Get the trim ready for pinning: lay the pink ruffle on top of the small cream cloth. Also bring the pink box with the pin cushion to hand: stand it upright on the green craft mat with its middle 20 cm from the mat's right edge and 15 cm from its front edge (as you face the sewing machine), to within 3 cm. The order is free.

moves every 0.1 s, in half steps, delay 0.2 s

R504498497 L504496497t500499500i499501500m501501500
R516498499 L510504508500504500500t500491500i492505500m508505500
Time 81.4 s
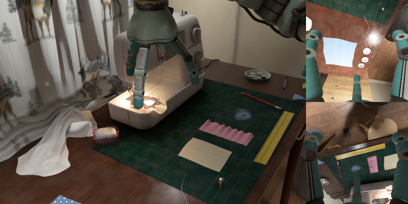C529 R614593436500600500401500484142t500418647i571541647m429541647e684541434 L501572399500600500599500516142t500582647i571459647m429459647e565536413

R535498500 L523518522500508500500t500488500i490506500m510506500
R562498503 L539536545500516500500t500489500i490505500m510505500
R584498504 L557552566500522500500t500492500i491505500m510505500
R601498505 L571564582500528500500t500494500i490505500m510505500
R609498506 L578572589500530500500t500495500i490506500m509506500
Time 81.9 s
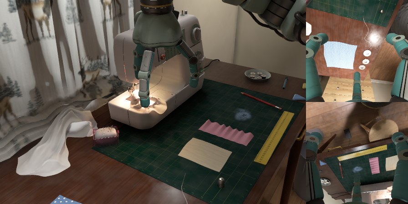C529 R620593436500600500401500484142t500418647i571541647m429541647e689541434 L504576403500600500599500511122t500569647i560465647m440465647e568539415

R603496505 L581576593500532500500t500495500i491506500m509506500
R588496504 L581578595502532500500t500493500i490506500m510506500
R564498502 L579580597502534500500t500492500i490506500m510506500
R536498499 L579580597502534500500t500492500i490506500m510506500
L580580599500534500500t500492500i490506500m510506500
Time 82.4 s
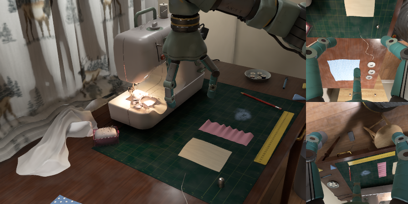C529 R639593438500600500401500484142t500418647i571541647m429541647e707542432 L519590421500600500600500490093t500559647i545474647m455474647e583553418

L582580598500534500500t500492500i489506500m511506500e557580489
L581580596502532500500t500492500i489506500m511506500e546578487
L581580596502532500500t500489500i490505500m510505500e536576485
L581582596502534500500t500488500i495503500m505503500
L579582597502534500500t500487500i497502500m503502500
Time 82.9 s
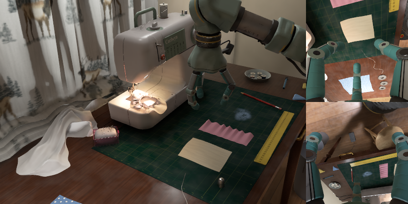C529 R642593438500600500401500484142t500418647i571541647m429541647e712542432 L535606441499600499595500468060t500546647i529483647m471483647e596569417

L576582591502532498500t500494499i498501499m502501499
L569580583502530498500t500491497i486508495m514508495
L555574565500526498500t500495500i499500500m501500500
L539566545500520500500t500492498i491505497m509505497
L525548526502514500500t500500501i506497502m494497502
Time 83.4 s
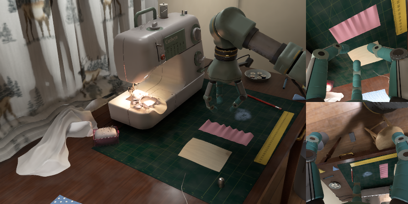C529 R642593438500600500401500484142t500418647i571541647m429541647e712542432 L550623460500600500585500448034t500530645i519489645m481489645e599583414

Lt500501501
hold
Li503498501m497498501
hold
hold
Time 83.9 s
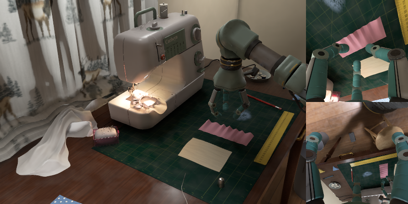C529 R642593438500600500401500484142t500418647i571541647m429541647e712542432 L554631464500600500581500441040t500529647i524486646m476486646e597590412

hold
hold
R499496496 L499494496
L497494494
hold
R499496496
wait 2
L500516498
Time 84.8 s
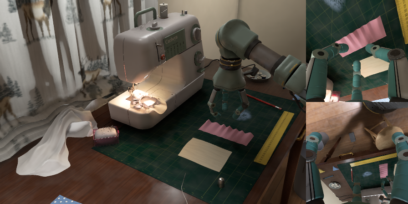C529 R642593437500600500401500484142t500418647i571541647m429541647e712542432 L554630464500600500581500441041t500529647i524486647m476486647e597590412

L500536498
L498556498
L498562500
L498558500
L498550500500502500500
L498536498
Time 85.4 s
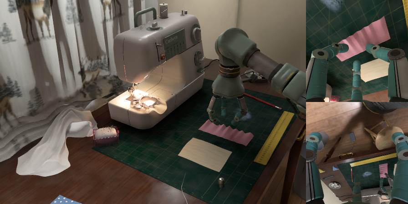C529 R642593437500600500401500484142t500418647i571541647m429541647e712541432 L554638465500600500581500441041t500529647i524486647m476486647e596595410

L500526498
L500514498
hold
L499502496
hold
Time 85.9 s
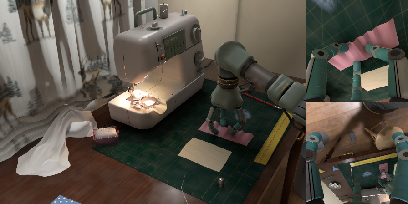C529 R642593437500600500401500484142t500418647i571541647m429541647e712541432 L553645465500600500580500441041t500529647i524486647m476486647e593599408

Li501499500
Lm499499500
R500498498 Lt500496500i497502500m504502500
Lt500495500i496502500
Lt500495500
Lt500495500i496502500m505502500
Lt500495500i496502500m505502500
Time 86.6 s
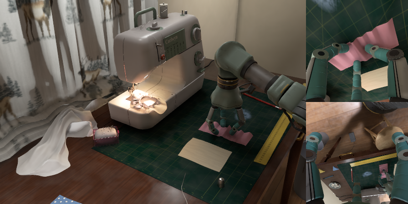C529 R642593437500600500401500484142t500418647i571541647m429541647e712542432 L553646465500600500581500441037t500526647i523487646m477487647e593599408

Lt500495500i496502500m505503500
Lt500494500i496502500m505503500
Lt500494500i496502500m505503500
Lt500494500i496502500m505503500
Lt500494500i496503500m505503500
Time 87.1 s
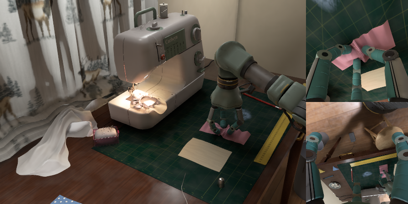C529 R642593437500600500401500484142t500418647i571541647m429541647e712542432 L553645465500600500581500441025t500520647i518490647m482489647e593599408

Lt500494499i496503500m505503500
Lt500493499i495503500m505503500
Lt500494500i495503500m505503500
L502502498t500495500i495502500m505503500
Lt500494500i495502500m506503500
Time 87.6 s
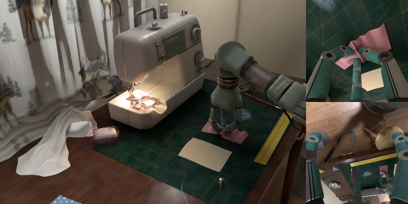C529 R642593437500600500401500484142t500418647i571541647m429541647e712542432 L553645465500600500581500441010t500511647i512493647m488494647e593599408

Lt500494499i494503499m502501499
Lt500493499i493503499
Lt500496498i496502498m505502498
Lt500484490i481511487m521512487
Lt500472480i467520471m535520471
L501502496t500465471i459524457m542524457
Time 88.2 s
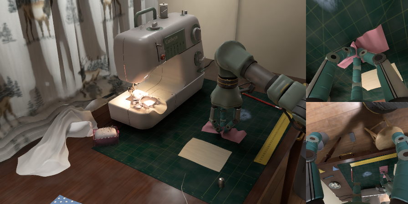C529 R642593437500600500401500484142t500418647i571541647m429541647e712542432 L553645465500600500581500441003t500507649i509494648m490494648e593599408

L501488496t500465472i460524458
L501470494
L499440496
L499416496
L502408498
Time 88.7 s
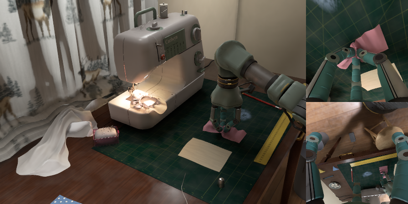C529 R642593438500600500401500484142t500418647i571541647m429541647e712542432 L553644465500600500580500441001t500505647i507493647m493493647e594599409

L502412498m539525458
L501436496
hold
hold
L500492498
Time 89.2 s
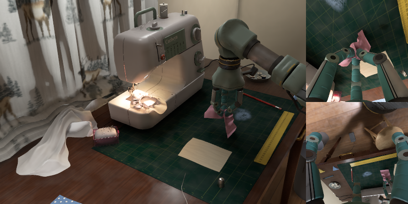C529 R642593437500600500401500484142t500418647i571541647m429541647e712541432 L553629465500600500580500441001t500505647i507493648m493493647e596589412

hold
hold
hold
hold
hold
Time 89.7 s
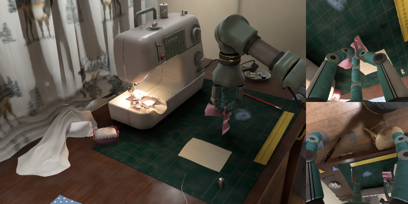C529 R642593437500600500401500484142t500418647i571541647m429541647e712541432 L553628465500600500580500441001t500505647i507493648m493493647e596588413

hold
hold
hold
hold
hold
hold
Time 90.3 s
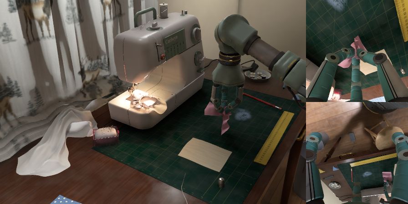C529 R642593437500600500401500484142t500418647i571541647m429541647e712541432 L553628465500600500580500441001t500505647i507493648m493493647e596588413

hold
hold
hold
hold
hold
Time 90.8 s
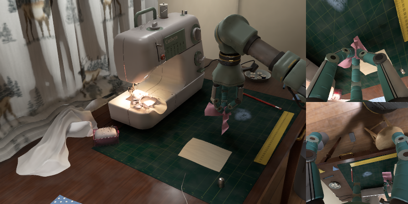C529 R642593437500600500401500484142t500418647i571541647m429541647e712541432 L553628465500600500580500441001t500505647i507493648m493493647e596588413

hold
hold
hold
hold
hold
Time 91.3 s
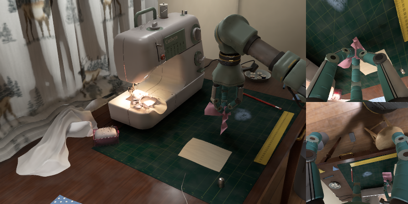C529 R642593437500600500401500484142t500418647i571541647m429541647e712541432 L553628465500600500580500441001t500505647i507493648m493493647e596588413

hold
hold
hold
hold
hold
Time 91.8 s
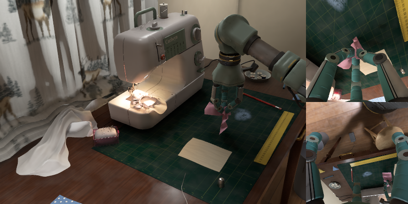C529 R642593437500600500401500484142t500418647i571541647m429541647e712541432 L553628465500600500580500441001t500505647i507493648m493493647e596588413

hold
hold
hold
hold
hold
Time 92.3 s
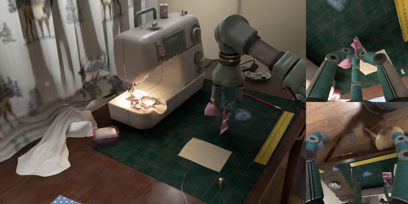C529 R642593437500600500401500484142t500418647i571541647m429541647e712541432 L553628465500600500580500441001t500505647i507493648m493493647e596588413

hold
hold
hold
hold
hold
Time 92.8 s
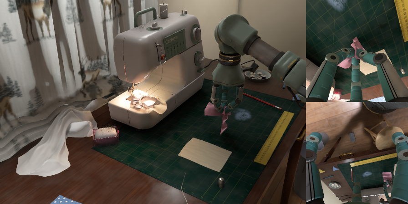C529 R642593437500600500401500484142t500418647i571541647m429541647e712541432 L553628465500600500580500441001t500505647i507493648m493493647e596588413

hold
hold
hold
hold
hold
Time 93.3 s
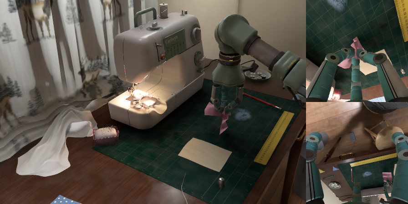C529 R642593437500600500401500484142t500418647i571541647m429541647e712541432 L553628465500600500580500441001t500505647i507493648m493493647e596588413

hold
hold
hold
hold
hold
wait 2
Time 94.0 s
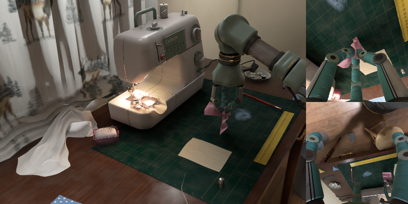C529 R642593437500600500401500484142t500418647i571541647m429541647e712541432 L553628465500600500580500441001t500505647i507493648m493492647e596588413

hold
hold
hold
hold
hold
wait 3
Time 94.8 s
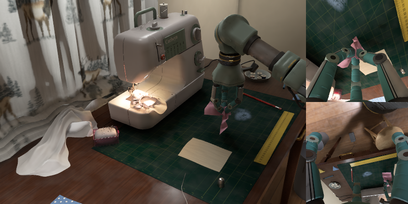C529 R642593437500600500401500484142t500418647i571541647m429541647e712541432 L553628465500600500580500441001t500505647i507493647m493492648e596588413

hold
hold
hold
hold
hold
